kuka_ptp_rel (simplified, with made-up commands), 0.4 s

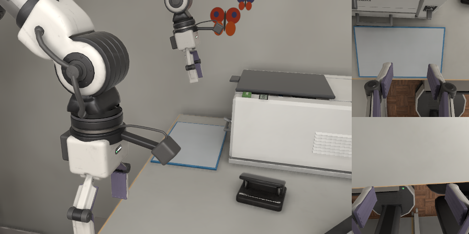R joints 118 0 68 0 -49 0, 680 -248 179, 0 0 -100, 0 -100 0, 96. L joints 130 16 83 -13 -32 -3, 675 368 234, 25 0 -97, 0 -100 0, 52. Torso joints 742. Camera 881 -618 484, -24 90 -35, 96 26 1

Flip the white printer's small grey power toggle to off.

R: PTP_REL {A1 0.14, A2 -0.01, A3 0.25, A4 0.00, A5 0.14, A6 0.01}
L: PTP_REL {A1 -8.38, A2 -5.37, A3 -11.83, A4 7.19, A5 0.19, A6 -1.44}
L: GRIP(0.8)
